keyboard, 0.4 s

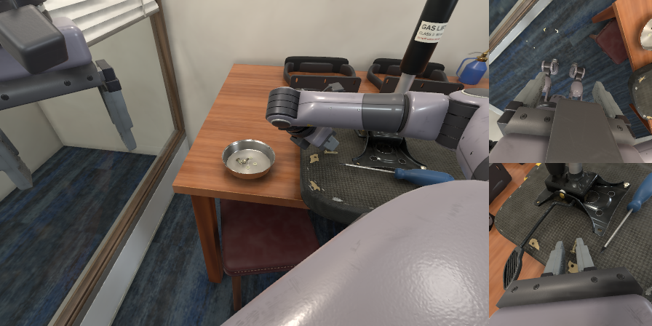R 207 374 499, 64 67 38, 51 0 -86, 24. L -182 173 210, 0 100 0, 81 0 59, 94. Camera 493, 0 67 75, 100 0 0

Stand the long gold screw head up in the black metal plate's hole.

R> a3 f1 w3 i2 e12 l4
